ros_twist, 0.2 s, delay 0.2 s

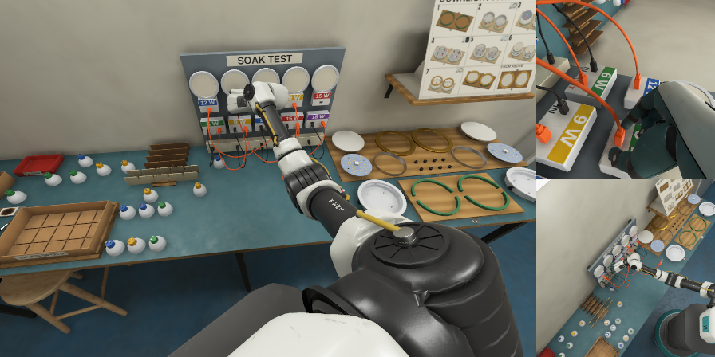R 721 -393 251, 73 -36 -58, 46 89 3, 15, tips 16 26 124, 15 68 125, 6 45 67, -10 40 60, -22 40 55. Base. Head -36 50. Camera 56 -50 717, 52 -38 -77, -59 -81 0

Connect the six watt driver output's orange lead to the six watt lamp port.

twist: {linear: {x: -0.013, y: 0.008, z: -0.001}, angular: {x: -0.02, y: -0.01, z: -0.03}}
gripper: {position: 0.011}
thumb: {thumb_x: 0.003, thumb_y: 0.005, thumb_z: 0.000}
index: {index_x: 0.000, index_y: 0.000, index_z: 0.000}
middle: {middle_x: 0.000, middle_y: 0.000, middle_z: 0.006}
ring: {ring_x: 0.000, ring_y: -0.001, ring_z: 0.007}
little: {little_x: 0.000, little_y: 0.000, little_z: 0.000}
cmd_vel: {linear: {x: 0.000, y: 0.000}, angular: {z: 0.00}}
head: {pan: 0.00, tilt: 0.00}
